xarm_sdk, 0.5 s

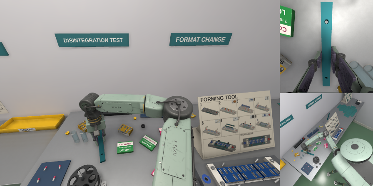R 606 294 21, 0 0 -100, -52 86 0, 24. Base. Camera 246 15 540, 86 14 -49, 16 -99 0
arm.set_servo_cartesian([606.0, 294.4, 20.7, 179.9, -0.2, -148.8])
arm.set_gripper_position(167)
base.move(0.0, 0.0, 0.0)

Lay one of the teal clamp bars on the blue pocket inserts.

arm.set_servo_cartesian([605.3, 294.2, 51.7, 179.9, -0.2, -148.8])
arm.set_gripper_position(126)
base.move(0.0, 0.2, 0.0)
